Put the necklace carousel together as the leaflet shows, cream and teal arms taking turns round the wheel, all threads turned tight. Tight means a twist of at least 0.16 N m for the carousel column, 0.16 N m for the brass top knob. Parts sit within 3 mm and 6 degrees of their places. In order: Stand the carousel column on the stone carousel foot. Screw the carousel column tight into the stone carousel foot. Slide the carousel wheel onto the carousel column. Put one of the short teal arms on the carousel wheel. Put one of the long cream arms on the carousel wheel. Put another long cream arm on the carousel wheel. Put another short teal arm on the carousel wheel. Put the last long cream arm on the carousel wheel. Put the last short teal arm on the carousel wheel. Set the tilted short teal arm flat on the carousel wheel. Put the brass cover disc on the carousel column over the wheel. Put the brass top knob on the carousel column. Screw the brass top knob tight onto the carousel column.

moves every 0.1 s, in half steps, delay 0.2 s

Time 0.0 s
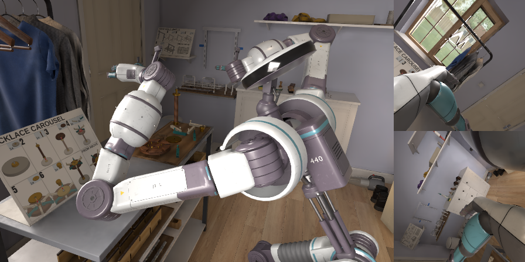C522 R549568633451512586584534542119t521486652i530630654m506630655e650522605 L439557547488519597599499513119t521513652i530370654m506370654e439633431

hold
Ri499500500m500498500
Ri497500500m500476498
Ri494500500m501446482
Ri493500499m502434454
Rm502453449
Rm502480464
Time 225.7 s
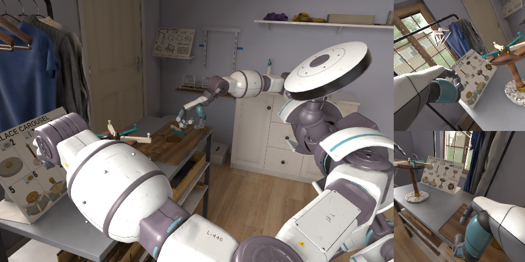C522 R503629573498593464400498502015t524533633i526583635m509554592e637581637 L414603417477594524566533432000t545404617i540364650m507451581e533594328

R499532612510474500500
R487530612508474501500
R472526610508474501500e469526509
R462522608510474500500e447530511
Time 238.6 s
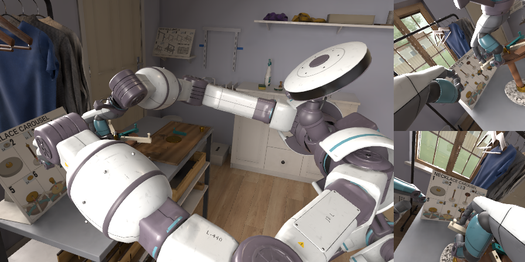C522 R426604459490599495419495559016t524533633i526583635m509555588e503574548 L413603417477594523566533432000t545404617i540364650m507451581e533594328

hold
R500488500t500499500
R500466500e506472497 Le500500500
R502450514500502500500e514446508
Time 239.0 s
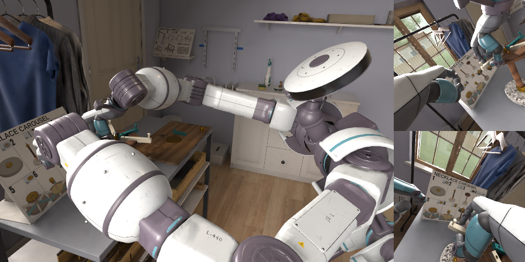C522 R426604459490599495419495559015t524534633i526583635m509554593e503574548 L413603417477594523566533432000t545404617i540364650m507451581e533594328

R504448538500506500500e520436523
R506460570498512500500e528440548
R505480599496518503500e532460570
R505496615496522503500e532488582
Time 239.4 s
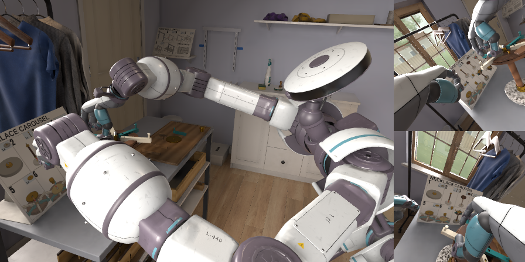C522 R427594466489599495422495562015t524533633i526583635m509554593e507563552 L413603417477594524566533432000t545404617i540364650m507451581e533594328

R506502619496522501500e530506582
R508500616496522501500e534506581
R507500614496520501500e541482574
R507500614498522502500e545480572
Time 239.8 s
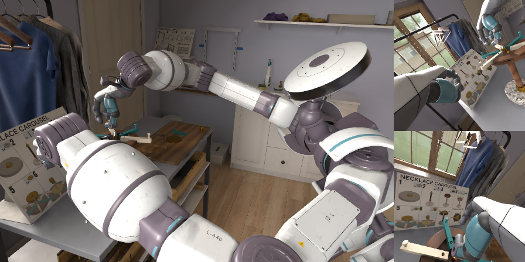C522 R428594489487599494432495574015t524533633i526583635m509554593e513562569 L413603418477594524566533432000t545404617i540364650m507451581e533594328

R508496616498522502500e542492568
R508502616498522502500e540510568
R506500617498520502500e539512564
R510504616498522502500e541512562
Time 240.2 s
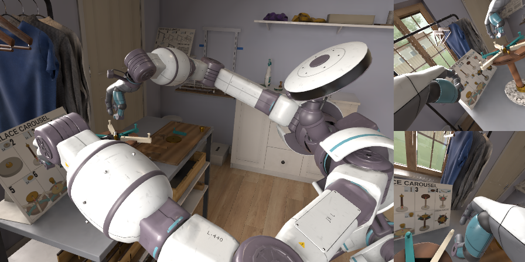C522 R430594513484598494444496583015t524533633i526583635m509554593e522560584 L414603417477594524566533432000t545404617i540364650m507451581e533594328

R513504613496522503500e543514562
R519510612496522503500e545514559
R523514612498522502500e549518561
R529520611498524502500e551524560
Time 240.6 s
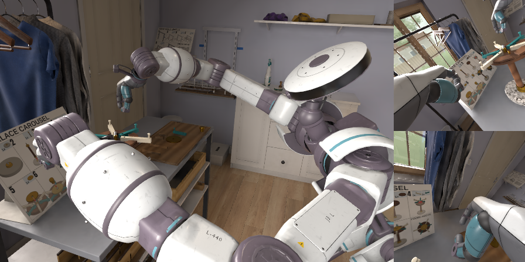C522 R432595536481598494458497591015t524533633i526583635m509554593e532563597 L413603417477594524566533432000t545404617i540364650m507451581e533594328

R533526608498524502500e552524558
R538530605498524502500e554528558
R543534600499522504500e556530555
R549538595499522504500e560526553
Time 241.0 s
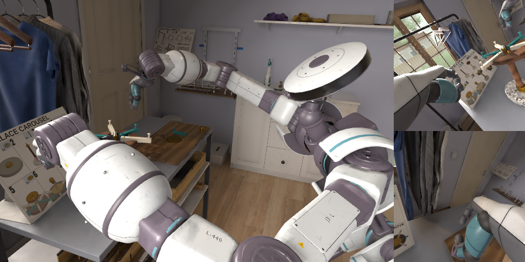C522 R439600558478597496473498596015t524533633i526583635m509554593e543568609 L413603417477594524566533432000t545404617i540364650m507451581e533594328

R552544593500524502500
R556546588500524502500
R561550585498522502500
R564554580499522504500
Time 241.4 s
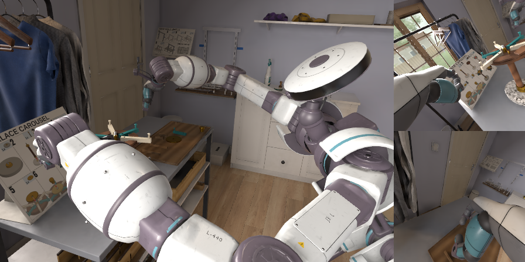C522 R449608577475597500489498599015t524533633i526583635m509554593e555575620 L413603417477594524566533432000t545404617i540364650m507451581e533594328

R564554580499522504500e572532542
R564556578500522502500e573524538
R564554578500522502500
R564556576500522502500
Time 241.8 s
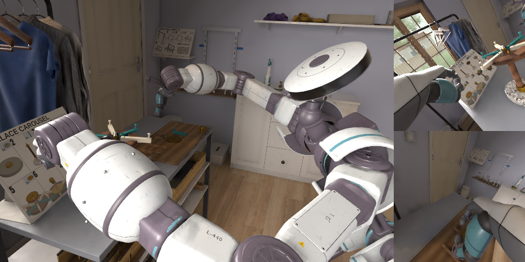C522 R462619594472596503504498600015t524533633i526583635m509554593e570582629 L413603418477594524566533432000t545404617i540364650m507451581e533594328

R564556578499522504500
R566556578499522504500
R566554578501520504500
R564554578500520502500
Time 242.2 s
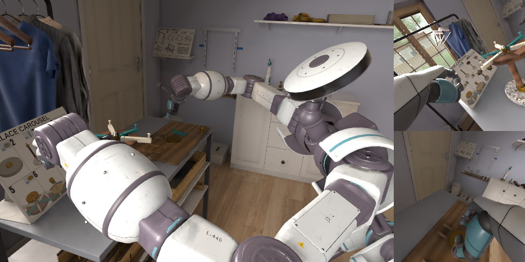C522 R476630610469595507520499598015t524533633i526583635m509554593e586588635 L413603417477594524566533432000t545404617i540364650m507451581e533594328

R564554578500522502500
R561556573500522502500
R554556564501518504500
R538554546500512502500
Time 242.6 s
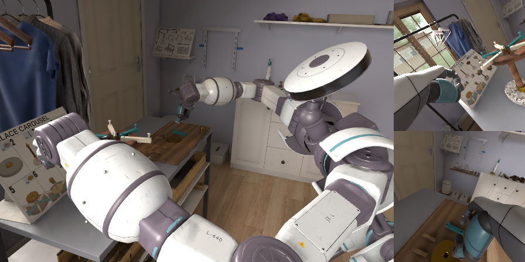C522 R489641625469594511534500594015t524533633i526583635m509554593e601593638 L413603417477594524566533432000t545404617i540364650m507451581e533594328

R520550523500506500500
R505536505
R500518500502502500500
hold
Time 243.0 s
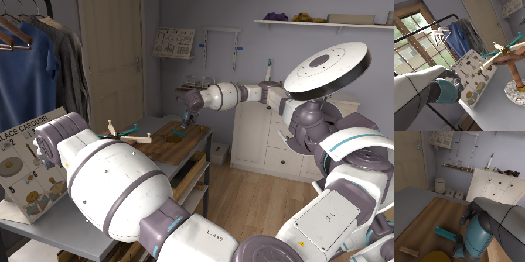C522 R494651632469594513539500592015t524533633i526583635m509554593e607595638 L414603417477594523566533432000t545404617i540364650m507451581e533594328

hold
hold
hold
R481506507
R462512515
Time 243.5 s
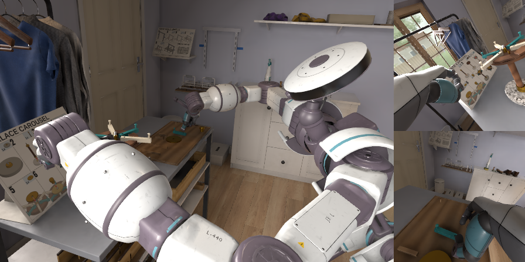C522 R494651632469594514540499592015t524533633i526583635m509554593e606595638 L413603417477594523566533432000t545404617i540364650m507451581e533594328

R443520522
R438524527
R445528524498500500500
R462530517t500502500i500498500
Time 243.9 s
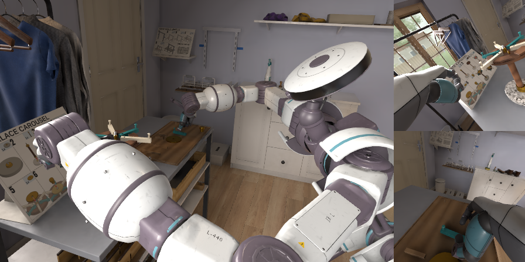C522 R486654635469594514540500592015t524533633i526583635m509554593e598595637 L413603417477594523566533432000t545404617i540364650m507451581e533594328

R481532507t500502499i500498499
R494530503t500506498i500494498m500500497e487498498
R498518500t500502500i500499500m499500500
Rt500503499i500496499m500500499
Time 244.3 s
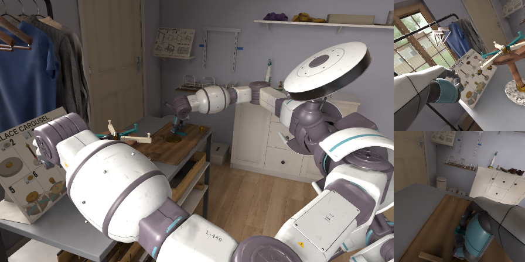C522 R479661638469594513540500592013t524534633i526581635m509554593e593595637 L413603417477594523566533432000t545404617i540364650m507451581e533594328

Rt500499501i500502501m500500502
Ri500500501m500500501
Rt500502501i500497501
Rt500504500
Rt500505500i501495500
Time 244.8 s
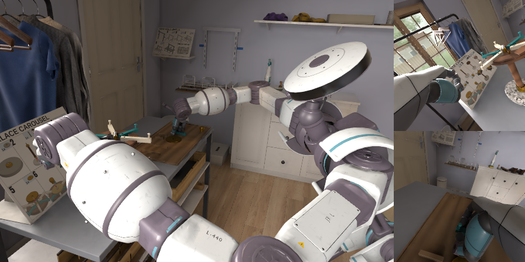C522 R479662638469594513540500592010t524536633i526579635m508554593e593595637 L413603417477594523566533432000t545404617i540364650m507451581e533594328

Rt500504500i501495500
Ri501495500
Rt500498500i500499500
Rt500503498i500496498m500500498
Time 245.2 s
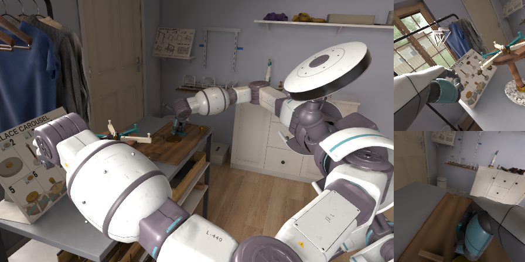C522 R479662638469594513540500592002t524541633i527573636m508554593e593595637 L413603417477594523566533432000t545404617i540364650m507451581e533594328

Rt501509495i501492495m500499496
Rt501513494i502488493
Rt502511495m500500496
Rt502513495i502488494m500500496
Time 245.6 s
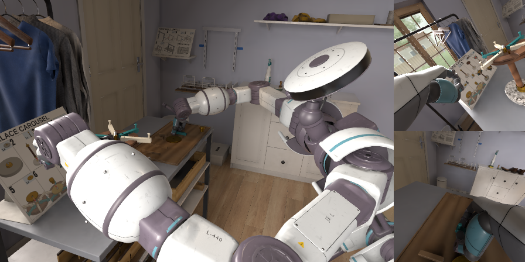C522 R479662638469594513540500592000t524542632i527572635m508554590e593595637 L413603417477594523566533432000t545404617i540364650m507451581e533594328

Rm500500496
Rm500500496
Rm500500496
hold
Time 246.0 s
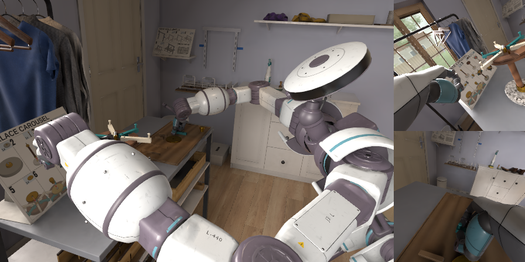C522 R479662638469594513540500592000t524543632i527572635m508554585e593595637 L413603417477594523566533432000t545404617i540364650m507451581e533594328

R500488500m500500497
R500466498
R500444488500496500500m500501498
R497436468502488500500
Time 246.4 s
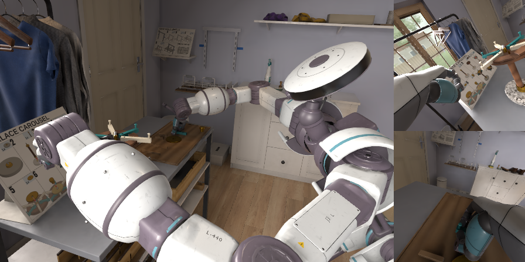C522 R479661638469594513540500592000t524543632i527572635m508554581e594595637 L413603417477594523566533432000t545404617i540364650m507451581e533594328

R490438443502478502500i503487493m500502498
R486446417500468502500
R485452401500462502500
R484454395500458502500
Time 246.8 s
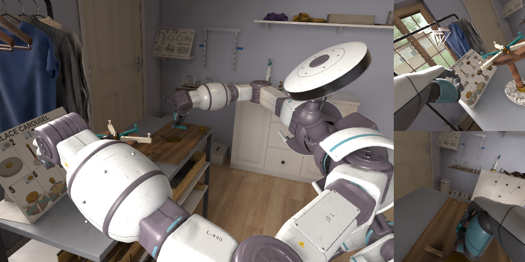C522 R478648630467594511530500595000t524543632i528572635m508556579e595593637 L413603417477594523566533432000t545404617i540364650m507451581e533594328

R482454394500458502500e487486498
R482454394500458502500e486484498
R482454394498460502500e481486495
R484456397498460500500e479488497
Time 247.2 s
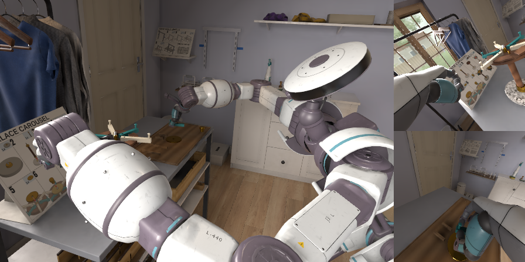C522 R474639608464593501502499600000t524543632i529572635m508556578e592591636 L413603417477594523566533432000t545404617i540364650m507451581e533594328

R482454396498458502500
R482454396498458502500
R482454396498458502500
R480452396498460502500
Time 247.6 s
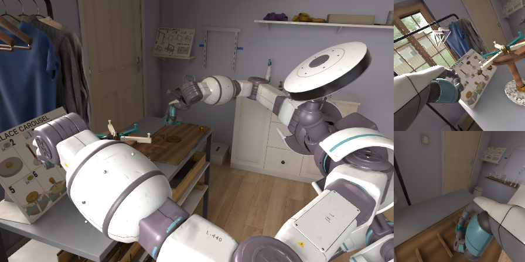C522 R470630586464593491473499596000t524543632i529572635m508556578e587589635 L413603417477594523566533432000t545404617i540364650m507451581e533594328

R480454396498460502500e468480489
R480454396496458503500e463474484
R483454397496458503500e463478484
R482454396496458503500e460476482
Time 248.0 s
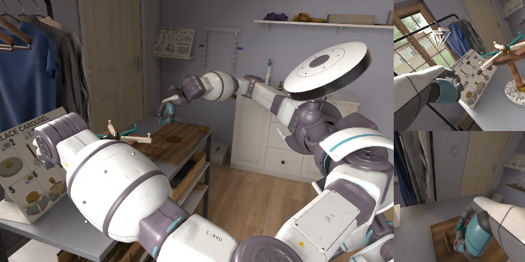C522 R466620565467592481447499585000t524543632i529572635m508556578e579585632 L413603417477594523566533432000t545404617i540364650m507451581e533594328

R480454396496460503500e454480479
R478454396498460502500e452478478
R478456396498458500500e449478474
R480454394496458501500t503512495e449478472
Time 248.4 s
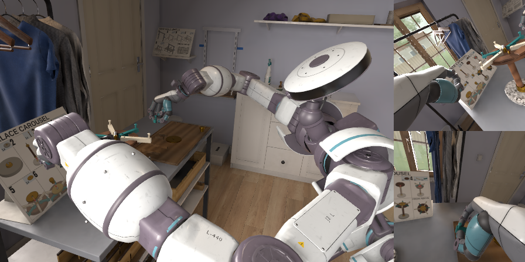C522 R463611543473592471425499567000t524543632i529572635m508556578e570580628 L413603417477594523566533432000t545404617i540364650m507451581e533594328

R480454394496458501500e446478469
R478454394496460503500e443478465
R478458394496460503500e443476461
R478462394496460501500e440482457
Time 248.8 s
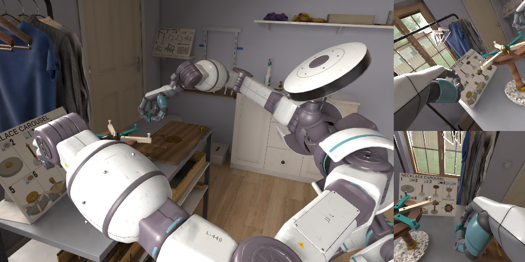C522 R459601521482591463409499542000t524543632i529572635m508556578e558575621 L413603417477594523566533432000t545404617i540364650m507451581e533594328

R478464392496458501500e440484456
R477468390496458501500e437486450
R475472391496460501500e433486442
R477478390496460501500e430494437
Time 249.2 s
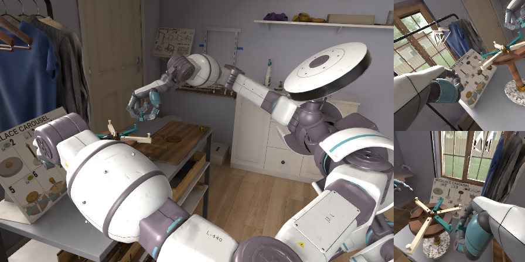C522 R455594499493591458401499514000t524543633i529572635m508556578e545571612 L413603417477594523566533432000t545404617i540364650m507451581e533594328

R475484387496460501500e430502435
R474494385496460501500e429504427
R475504389496462499500e433508426
R479514398496464499500e440516431
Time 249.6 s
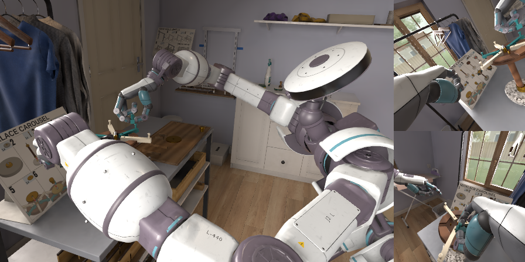C522 R451589476506590457401499486000t524543633i529572635m508556578e531570598 L413603417477594523566533432000t545404617i540364650m507451581e533594328

R483522424496474501500
R491534461
R496534490498496500500
R500520502t504512495i501487492
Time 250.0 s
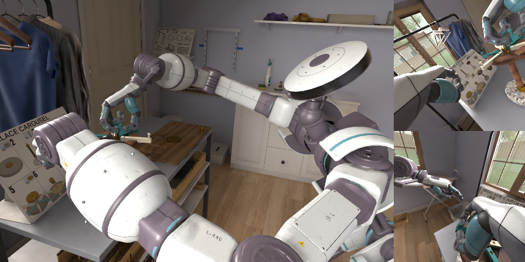C522 R448592457516589458407499464000t524543633i529572635m508556578e521573587 L413603417477594523566533432000t545404617i540364650m507451581e533594328

R500506502498500500500
R500500500
hold
hold
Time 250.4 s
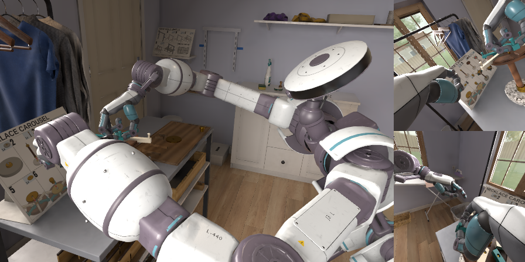C522 R448596457516589457407499464001t525543633i528572635m508556578e521575588 L413603418477594523566533432000t545404617i540364650m507451581e533594328

R500506500502496502500
R500510500503492504500
R500512498503490504500
R500510498501492504500
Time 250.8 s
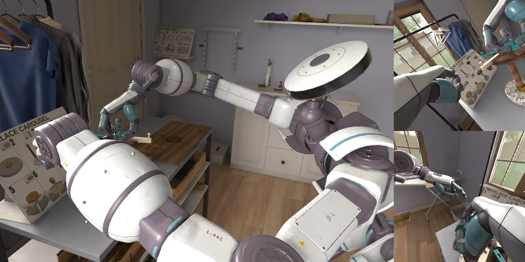C522 R448597457516589458407498462001t526542633i527571635m508556578e521576587 L413603417477594523566533432000t545404617i540364650m507451581e533594328

R500506500500494502500
hold
hold
hold
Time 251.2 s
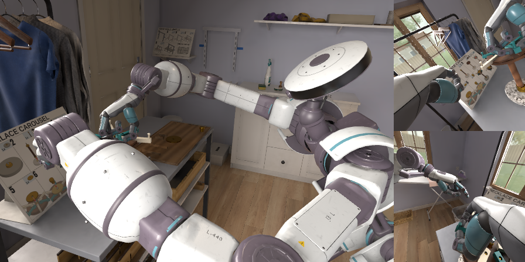C522 R448598457516590459410497457001t526542633i527571635m508556578e520577587 L413603417477594523566533432000t545404617i540364650m507451581e533594328

R500502498502496502500
R498506498502490502500
R498510498500490502500
R500514500
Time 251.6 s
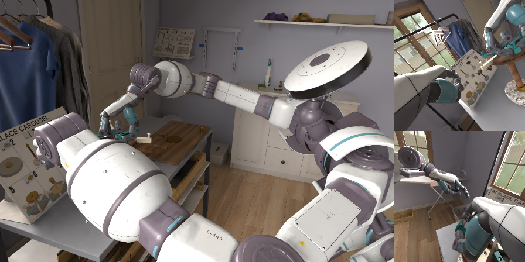C522 R447599457517590461411497454001t526542633i527571635m508556578e520578587 L414603417477594523566533432000t545404617i540364650m507451581e533594328

R500514500502500502500
R502514500505500503500e500492498
R502514498511500504500
R502514498515500508500
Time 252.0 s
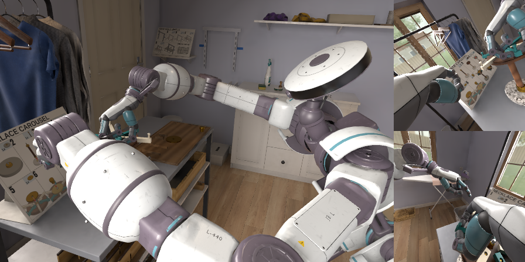C522 R447602457516591462412496453001t526542633i527571635m508556578e520578587 L413603418477594523566533432000t545404617i540364650m507451581e533594328

R501510496515500508500
R502510498513500506500
R500506500509500505500
hold
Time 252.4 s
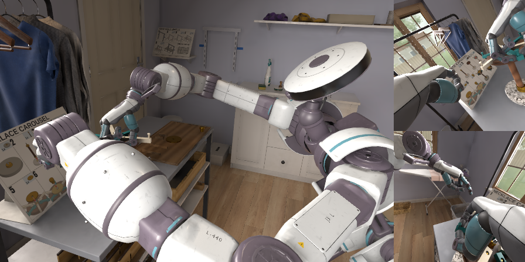C522 R447605457512595471412497452001t526542633i527571635m508556578e519575585 L413603417477594523566533432000t545404617i540364650m507451581e533594328

hold
Rt500510496i501490495 L514482498498502500500
Rt500503499i500497499 L530460495496504503500
Rt500499500i501500500 L548430494495506505500
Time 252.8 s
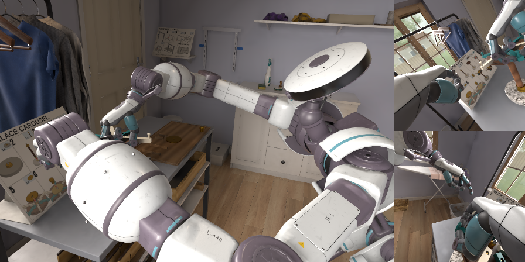C522 R447605457511596473412497452001t526542633i527571635m508556578e519575584 L414602417477594523565533432000t545404617i540364650m507451581e533594327

R502496500 L560416494495506505500e523466480
R502476500i500500499 L569408500495508505500e525462480
R501454504i499500500 L575414510493510505500e525464481
R503436520502496502500t500498500i499503500 L578418527493512507500e518460489
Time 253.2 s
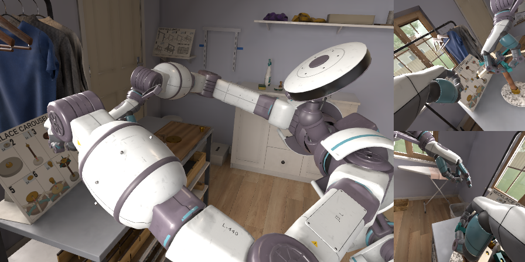C522 R448603457511596473412497452003t526541633i528573635m508556578e519574584 L425587416474594521561533428000t545404617i540364650m507451581e538588323

R507434543505492503500t500493500i499508499m500499503 L578424541493512507500
R512440573505488507500t499489500i499512499m500498508 L577438560493510507500
R514448595508486509500t499489500i499511500m500498509e544488555 L574452577491510508500
R515454609508484511500t499490500i499510501m500499509e551492562 L568466590493510507500
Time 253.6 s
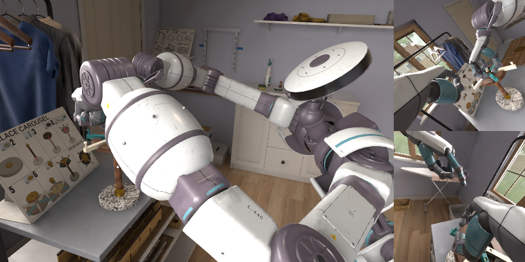C522 R449591465510597476415496448013t526534633i526580635m508555582e522570588 L441571423470594518553532422000t545404617i540364650m507451581e541581322

R517458611510482510500t498491504i498509502m500500507e551500560 L565476594493512505500
R517474613510482510500t496490510i497510508e553510562 L561486597495510505500
R517488613510482510500t496493510i498508509e557514563 L556492602495510507500
R518504617508484511500t498497504e559522563 L552498605495510507500
